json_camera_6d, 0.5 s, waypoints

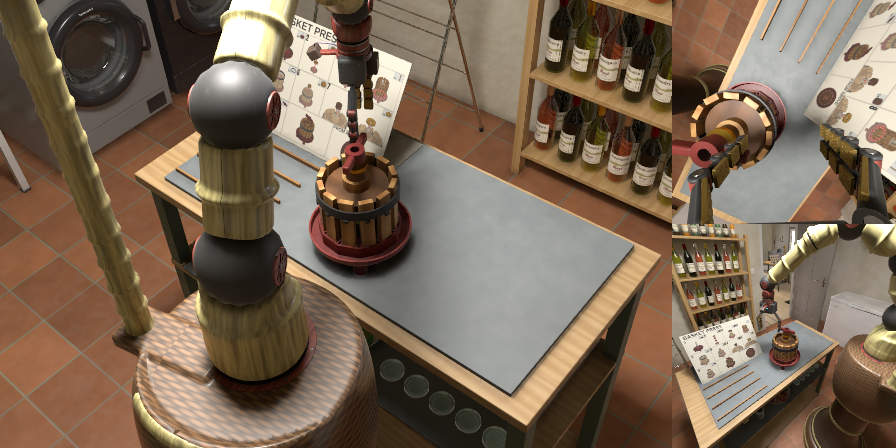R 48 -214 1702, 8 72 69, 16 -70 70, 110. Base. Camera 1315, -7 -70 -71
{"arm": {"position": [0.048, -0.214, 1.702], "rotation": [-0.984, -0.057, 0.166, 0.159, -0.696, 0.701], "gripper": 0.110}, "base": [0.000, 0.000, 0.000]}

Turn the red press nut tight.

{"arm": {"position": [0.035, -0.148, 1.635], "rotation": [-0.979, 0.187, -0.079, -0.187, -0.682, 0.707], "gripper": 0.110}, "base": [0.000, 0.000, 0.000]}
